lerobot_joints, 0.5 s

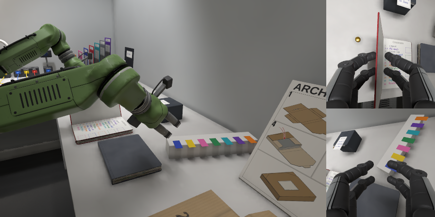R joints 14 -18 73 49 61 -80 87, 645 -190 136, 66 42 -62, 29 -91 -31, 26, tips 18 -21 146, 18 21 146, -18 21 146, -18 -21 147. L joints 15 -35 77 75 56 -111 122, 521 225 137, 48 -23 -85, 3 -96 27, 15, tips 18 15 147, 18 -15 146, -18 -15 146, -18 15 146. Torso joints 679. Base. Camera 386 -660 379, 44 82 -35, 88 -47 2
{"right_j1.pos": 13.9, "right_j2.pos": -18.2, "right_j3.pos": 72.6, "right_j4.pos": 49.2, "right_j5.pos": 60.9, "right_j6.pos": -80.4, "right_j7.pos": 86.6, "right_grip.pos": 21, "right_thumb_x.pos": 18.4, "right_thumb_y.pos": -21.0, "right_thumb_z.pos": 146.5, "right_index_x.pos": 18.4, "right_index_y.pos": 21.1, "right_index_z.pos": 146.3, "right_middle_x.pos": -18.4, "right_middle_y.pos": 21.2, "right_middle_z.pos": 146.3, "right_ring_x.pos": -18.4, "right_ring_y.pos": -20.7, "right_ring_z.pos": 146.6, "left_j1.pos": 14.9, "left_j2.pos": -34.9, "left_j3.pos": 76.6, "left_j4.pos": 75.2, "left_j5.pos": 56.4, "left_j6.pos": -111.4, "left_j7.pos": 122.0, "left_grip.pos": 12, "left_thumb_x.pos": 18.4, "left_thumb_y.pos": 15.2, "left_thumb_z.pos": 146.8, "left_index_x.pos": 18.4, "left_index_y.pos": -15.3, "left_index_z.pos": 146.4, "left_middle_x.pos": -18.4, "left_middle_y.pos": -14.6, "left_middle_z.pos": 146.2, "left_ring_x.pos": -18.4, "left_ring_y.pos": 14.8, "left_ring_z.pos": 146.3, "t1.pos": 678.6, "forward.pos": 0.0, "left.pos": 0.0, "turn_left.pos": 0.0}

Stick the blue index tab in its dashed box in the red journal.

{"right_j1.pos": 17.8, "right_j2.pos": -11.8, "right_j3.pos": 66.0, "right_j4.pos": 40.2, "right_j5.pos": 61.6, "right_j6.pos": -64.8, "right_j7.pos": 101.7, "right_grip.pos": 20, "right_thumb_x.pos": 18.4, "right_thumb_y.pos": -20.5, "right_thumb_z.pos": 146.9, "right_index_x.pos": 18.4, "right_index_y.pos": 21.8, "right_index_z.pos": 146.5, "right_middle_x.pos": -18.4, "right_middle_y.pos": 21.9, "right_middle_z.pos": 146.4, "right_ring_x.pos": -18.4, "right_ring_y.pos": -20.6, "right_ring_z.pos": 147.0, "left_j1.pos": 14.9, "left_j2.pos": -35.0, "left_j3.pos": 76.6, "left_j4.pos": 75.3, "left_j5.pos": 56.4, "left_j6.pos": -111.4, "left_j7.pos": 121.9, "left_grip.pos": 11, "left_thumb_x.pos": 18.4, "left_thumb_y.pos": 15.4, "left_thumb_z.pos": 146.8, "left_index_x.pos": 18.4, "left_index_y.pos": -14.8, "left_index_z.pos": 146.3, "left_middle_x.pos": -18.4, "left_middle_y.pos": -14.7, "left_middle_z.pos": 146.4, "left_ring_x.pos": -18.4, "left_ring_y.pos": 14.9, "left_ring_z.pos": 146.3, "t1.pos": 678.6, "forward.pos": 0.0, "left.pos": 0.0, "turn_left.pos": 0.0}
